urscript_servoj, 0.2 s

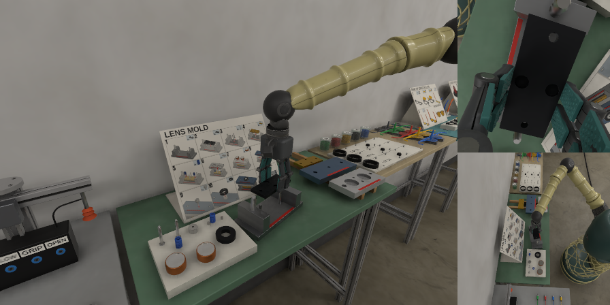R joints 134 27 52 108 -55 -68 -38, 680 -61 122, 0 -1 -100, 99 13 0, 56. Torso joints 507. Camera 264 410 475, 75 -54 -38, -59 -81 -2
servoj([2.3470, 0.4797, 0.9024, 1.8807, -0.9671, -1.1955, -0.6546])
rq_move(128)
set_torso([0.507])

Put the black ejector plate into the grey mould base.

servoj([2.3258, 0.4771, 0.8881, 1.8932, -0.9890, -1.1595, -0.6431])
rq_move(156)
